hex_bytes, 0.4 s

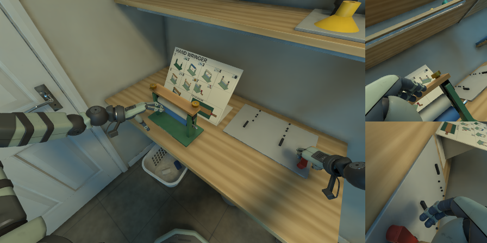R 492 536 272, 45 86 24, -48 1 88, 42, tips 13 12 104, 20 67 106, 5 67 105, -8 34 56. L -111 429 400, 67 74 5, -62 60 -50, 81, tips 13 10 103, 18 -89 104, 3 -89 105, -11 -90 102. Base. Camera 605, 0 74 67, 100 0 0

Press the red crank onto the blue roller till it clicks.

85981697B8338B38237C08008008008008008008008008008008008007FF8037FD800800800000800800800800800800800800800800800800800800800
